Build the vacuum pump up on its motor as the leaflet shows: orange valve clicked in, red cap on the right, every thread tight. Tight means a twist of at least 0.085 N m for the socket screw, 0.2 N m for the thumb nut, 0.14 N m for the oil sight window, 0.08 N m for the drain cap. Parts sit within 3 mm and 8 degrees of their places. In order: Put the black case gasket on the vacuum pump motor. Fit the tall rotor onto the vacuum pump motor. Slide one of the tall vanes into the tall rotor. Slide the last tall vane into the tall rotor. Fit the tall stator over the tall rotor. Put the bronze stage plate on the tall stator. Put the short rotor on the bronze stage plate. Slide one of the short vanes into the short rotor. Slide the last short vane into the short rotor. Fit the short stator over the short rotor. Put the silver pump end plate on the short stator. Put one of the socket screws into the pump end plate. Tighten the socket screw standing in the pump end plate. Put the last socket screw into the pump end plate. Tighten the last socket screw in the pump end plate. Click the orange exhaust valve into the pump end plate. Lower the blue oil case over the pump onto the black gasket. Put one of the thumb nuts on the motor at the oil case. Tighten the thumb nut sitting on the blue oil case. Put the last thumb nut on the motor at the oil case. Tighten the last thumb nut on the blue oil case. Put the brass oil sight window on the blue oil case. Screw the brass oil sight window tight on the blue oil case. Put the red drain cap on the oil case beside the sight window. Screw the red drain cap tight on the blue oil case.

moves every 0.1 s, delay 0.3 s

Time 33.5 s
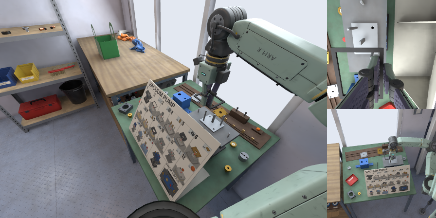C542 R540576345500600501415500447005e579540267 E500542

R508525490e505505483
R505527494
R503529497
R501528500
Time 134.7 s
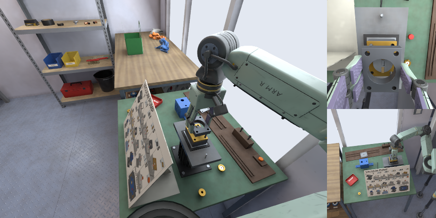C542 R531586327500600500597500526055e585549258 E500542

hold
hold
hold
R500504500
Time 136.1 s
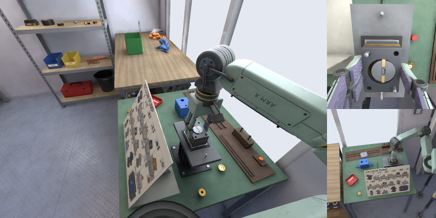C542 R531592327500600500597500526055e586553258 E500542

hold
hold
hold
R500487500
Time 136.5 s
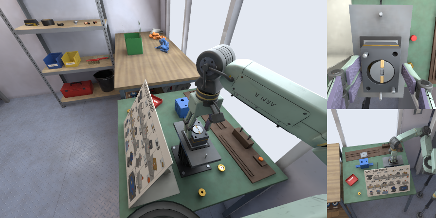C542 R531592327500600500597500526067e586553258 E500542

R501474502500501500500
R504474510500503500500e494484505
R507484519500507500528e493486510
R512493533500512500500e492488517
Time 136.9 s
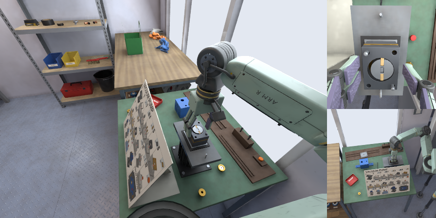C542 R531589327500600500597500526067e586552258 E500542

R515500543500516500500
R518507549501520499500
R519515551502523497500
R520522550503525496500
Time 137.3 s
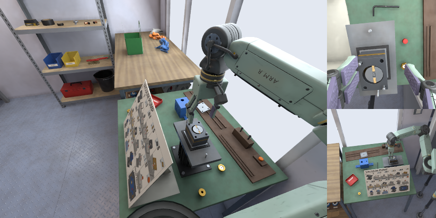C542 R535582337499600500599501513077e583546263 E500542

R519528549503526496500
R518531547504527495500
R518531548505527495500
R518531548506527495500
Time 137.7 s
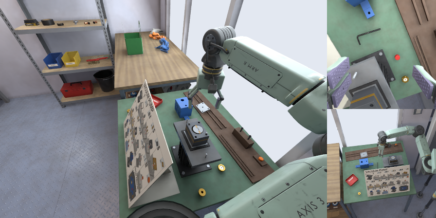C542 R542589357503600501598498481095e579545275 E500542

R518531547506527496500
R517531547506527496500
R517531547507526496500
R517530547507526496500
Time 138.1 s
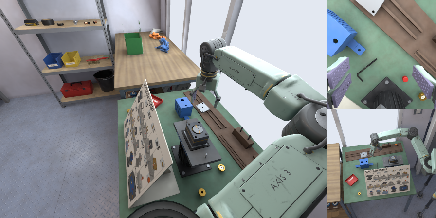C542 R550602377510599504583494445095e574548288 E500542

R517530544507525496500
R515527539507522497500
R512526532506518497500
R507526520504511498500
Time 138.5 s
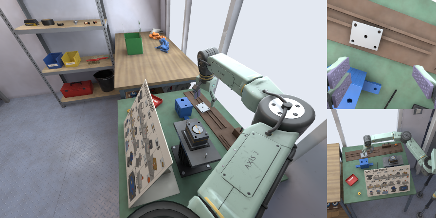C542 R557614396516599506557496418095e567555302 E500542

R503526509503504499500
R501518502
R501507500
hold
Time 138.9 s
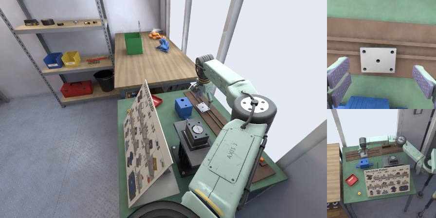C542 R561625407520598508538499407095e559562312 E500542

hold
R500510503499501500500
R500519505498501500500
R500522504498501500500
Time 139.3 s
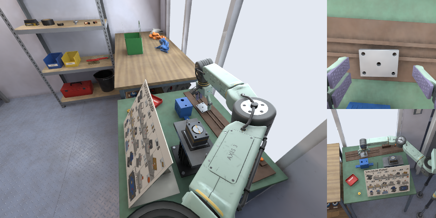C542 R561628407521597509538501407095e560564312 E500542

R501517502
R501510501
hold
R500500500
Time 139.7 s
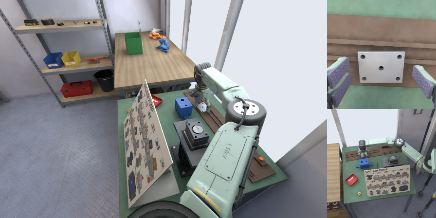C542 R562635409521598506536498407095e557568314 E500542

R500499499500500500460
R500499500500500500460
R500500500500500500460
R500500500500500500460
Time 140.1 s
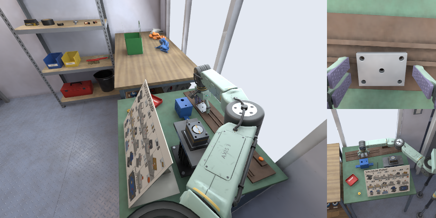C542 R562637409521598507536499407095e557569315 E500542

R500500500500500500460
R500500500500500500460
R500500500500500500490
R500500500500500500490
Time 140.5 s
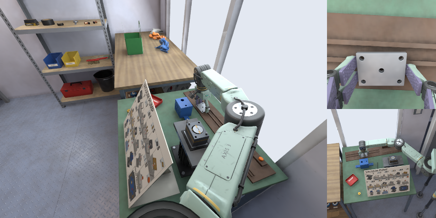C542 R562636409521598507536499407073e557569315 E500542

R500500500500500500490
hold
hold
hold
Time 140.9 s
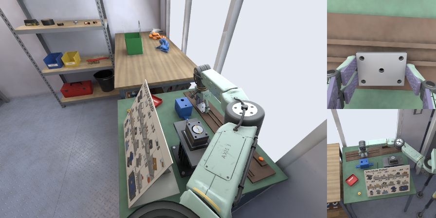C542 R562636409521598507536499407073e557569315 E500542

hold
R500486499
R499471496
R495460487
R490460476500501501500
R488460469500502501500
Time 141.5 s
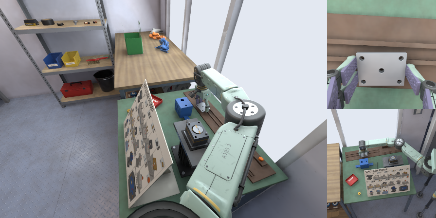C542 R562633408521598507536498407073e557568314 E500542

R487458465499503500500
R486457463
R486458463499502501500
R487458463499502501500
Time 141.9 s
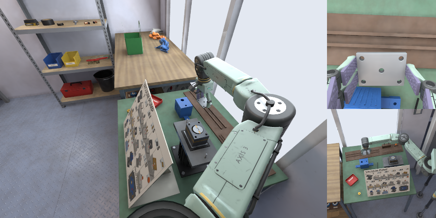C542 R558617398521598507535500406073e563558307 E500542

R486459463499502501500
R484462460499502501500
R484466458499503502500e511490474
R483470454498502503500e514497473
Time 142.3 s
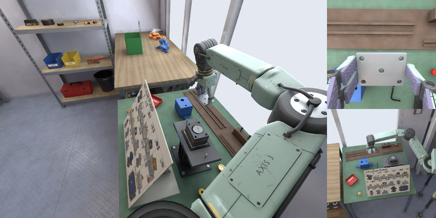C542 R552599383521598506532499405073e569546295 E500542

R482476452498502505500
R480482448498502506500
R480488448498502507500
R479494446497502508500
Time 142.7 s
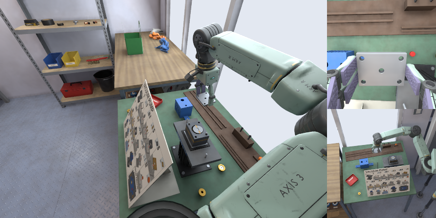C542 R545586365518598505530500405073e573540283 E500542

R480498447497502508500
R481499452497501508500
R484500458497501507500
R488505470497501505500
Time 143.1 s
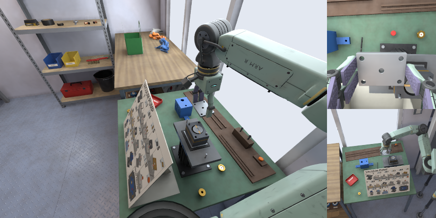C542 R537582343509600503527501404073e579539268 E500542

R493509482498501504500
R496506492
R499502497500500501500
hold
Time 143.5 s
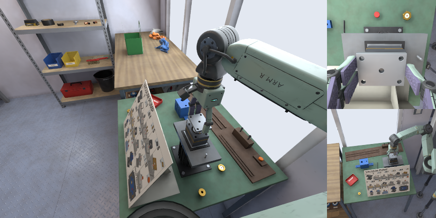C542 R531583328502600500526500403073e582542257 E500542

hold
R499504500
R499509500
R499511500
